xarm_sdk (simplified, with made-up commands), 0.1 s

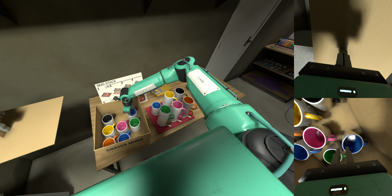R 574 -64 145, 0 0 -100, 87 -49 0, 17. L 557 514 358, -1 0 -100, 2 -100 0, 2. Base. Head -22 48. Camera 129 -27 798, 62 -25 -75, -37 -93 0
right.set_servo_cartesian([573.6, -63.7, 145.2, 179.9, -0.2, 60.6])
right.set_gripper_position(132)
left.set_servo_cartesian([556.9, 513.7, 357.9, 179.9, 0.5, 1.4])
left.set_gripper_position(17)
base.move(0.0, 0.0, 0.0)
head.move(-22.0, 48.0)

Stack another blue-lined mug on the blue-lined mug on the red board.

right.set_servo_cartesian([573.8, -64.0, 138.9, 180.0, -0.2, 60.5])
left.set_servo_cartesian([557.1, 513.4, 358.1, 179.9, 0.5, 1.4])
left.set_gripper_position(0)
base.move(0.0, 0.1, 0.0)
